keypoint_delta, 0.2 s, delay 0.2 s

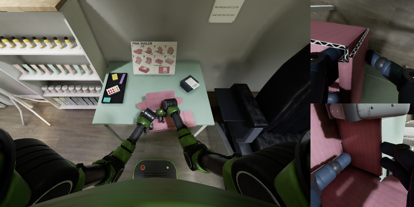R -40 875 382, -80 60 -5, -59 -80 -4, 39, tips 0 -25 145, 12 32 147, -12 32 147. L -55 918 307, 24 97 3, -96 24 -12, 3, tips 0 11 142, 12 -9 145, -12 -10 144. Base. Head 0 60. Camera 936, 0 87 50, 100 0 0

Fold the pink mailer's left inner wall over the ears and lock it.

R499505499492489500512518501t500500500i500480496m500480497 L500500500505499501496501500t500480490i500521489m500520489 B500500500
